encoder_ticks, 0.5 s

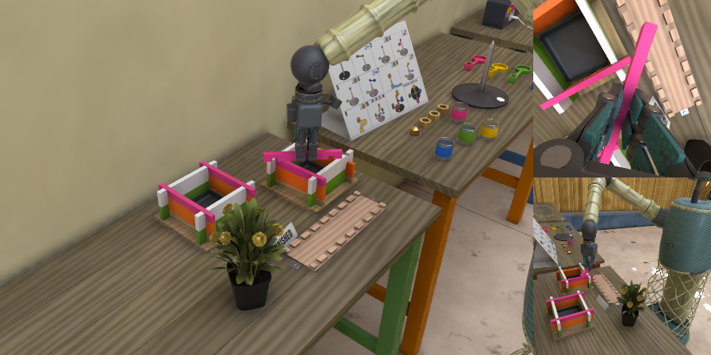R joints 125 31 43 103 -63 -61 16, 743 -155 186, 0 0 -100, -59 81 0, 11. Torso joints 648. Base. Camera 224 890 911, 43 -70 -57, -85 -52 0
3476,2405,2538,3225,1329,1357,2234,11,648,0,0,2048

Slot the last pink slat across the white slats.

3504,2457,2463,3214,1337,1373,2376,0,648,0,0,2048
